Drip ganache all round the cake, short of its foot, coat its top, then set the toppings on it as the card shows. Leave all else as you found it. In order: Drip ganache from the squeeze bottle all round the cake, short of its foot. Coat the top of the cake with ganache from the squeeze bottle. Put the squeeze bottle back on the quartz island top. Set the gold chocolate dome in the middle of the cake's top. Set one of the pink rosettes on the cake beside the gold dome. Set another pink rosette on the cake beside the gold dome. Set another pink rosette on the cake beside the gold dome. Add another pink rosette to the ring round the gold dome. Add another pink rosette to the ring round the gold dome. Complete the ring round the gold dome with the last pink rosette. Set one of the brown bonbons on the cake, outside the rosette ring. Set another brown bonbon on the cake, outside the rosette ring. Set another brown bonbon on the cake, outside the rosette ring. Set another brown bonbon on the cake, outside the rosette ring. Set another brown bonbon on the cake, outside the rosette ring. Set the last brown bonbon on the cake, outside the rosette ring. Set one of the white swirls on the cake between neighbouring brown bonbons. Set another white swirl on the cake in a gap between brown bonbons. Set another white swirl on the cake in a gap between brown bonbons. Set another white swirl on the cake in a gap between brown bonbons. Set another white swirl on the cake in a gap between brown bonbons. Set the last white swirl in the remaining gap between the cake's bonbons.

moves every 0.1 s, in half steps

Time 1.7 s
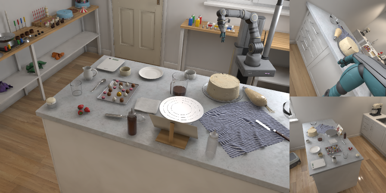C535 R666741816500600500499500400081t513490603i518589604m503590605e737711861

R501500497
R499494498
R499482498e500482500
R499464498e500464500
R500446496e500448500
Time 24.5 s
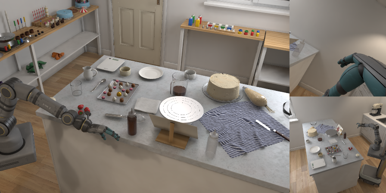C535 R463738502561579509572450452081t513490603i518589604m503590605e343687530

R559630692623460461500e580554453
R529600678627462470500
R505570658625464477500
R491542631617466483500
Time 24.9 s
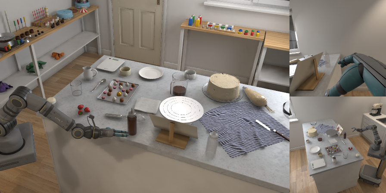C535 R469753531565543563576474440081t513490603i518589604m503590605e354695523

R481520605604470487500
R480506579585476490500
R481498556565482493500
R487496534542488497500
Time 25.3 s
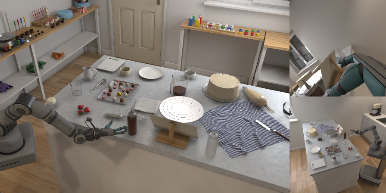C535 R466753544557506582582497443081t513490603i518589604m503590605e359701518

R493496518523492498500
hold
hold
hold
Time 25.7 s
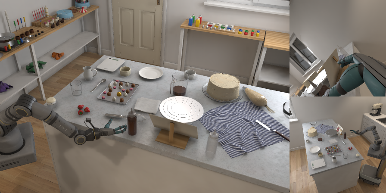C535 R465752546555500584584500445081t513490603i518589604m503590605e360702517

hold
R507518510
R513540520
R524564533
R529578540
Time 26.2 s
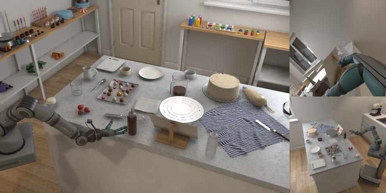C535 R467757548554500584584500446081t513490603i518589604m503590605e363705517

R526574539499502498500
R521562532
R512540521
R507520510500500500500
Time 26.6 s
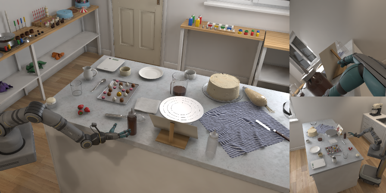C535 R470767553555500584584499445081t513490603i518589604m503590605e370714519

hold
hold
hold
R509514511t500502501i500498501m500497500
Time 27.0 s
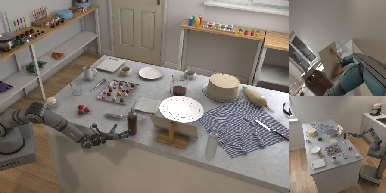C535 R470768554555500584584500445081t513490603i518589604m503590605e370715519

R520526524t500505501i500495501m500495500
R529536542m500495500
R539534553i500499500m500499500
R544524564t500509501i500496501m500498500
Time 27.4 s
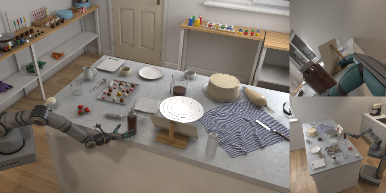C535 R475773560555500584584499445078t513495604i518585605m503585605e373720521

R547514571t500501500i500499500
R548506573t500499500
R547502571
R541500563
